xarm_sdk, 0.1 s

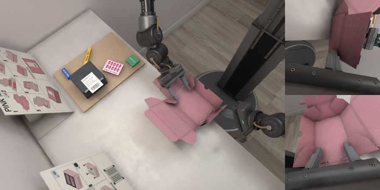R 409 -95 17, 2 78 -63, 100 -2 0, 63. L 363 81 43, 13 -72 -68, -12 -69 71, 0. Base. Camera 742 107 864, -22 -34 -91, -74 67 -7
right.set_servo_cartesian([408.9, -94.7, 16.9, 179.8, -51.2, 88.8])
right.set_gripper_position(484)
left.set_servo_cartesian([363.5, 81.3, 42.8, 133.8, -9.9, 0.5])
left.set_gripper_position(0)
base.move(0.0, 0.0, 0.0)

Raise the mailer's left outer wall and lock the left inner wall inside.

right.set_servo_cartesian([408.2, -95.1, 8.9, 179.7, -50.1, 88.8])
right.set_gripper_position(407)
left.set_servo_cartesian([363.4, 105.3, 27.7, 133.7, -9.8, 0.5])
left.set_gripper_position(3)
base.move(0.1, 0.0, 0.0)
